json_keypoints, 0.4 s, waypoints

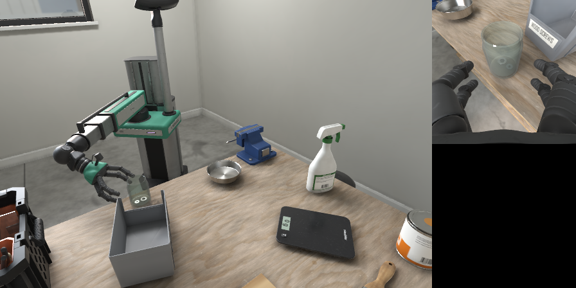R 692 251 64, 0 85 -52, 100 0 0, 97, tips 18 -57 147, 18 56 147, -18 56 147, -18 -56 147. Camera 1403 780 642, -87 -19 -46, -19 98 -5
{"arm": {"points": [692.0, 148.9, 126.3, 633.2, 251.2, 63.8, 750.3, 251.5, 63.7], "thumb": [18.4, -56.7, 146.8], "index": [18.4, 56.3, 146.6], "middle": [-18.4, 56.3, 146.6], "ring": [-18.4, -56.3, 146.6]}}

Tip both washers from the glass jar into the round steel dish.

{"arm": {"points": [691.0, 199.9, 125.9, 636.2, 302.2, 63.5, 745.4, 302.4, 63.5], "thumb": [18.4, -51.2, 146.8], "index": [18.4, 50.9, 147.1], "middle": [-18.4, 50.8, 147.1], "ring": [-18.4, -50.8, 147.1]}}
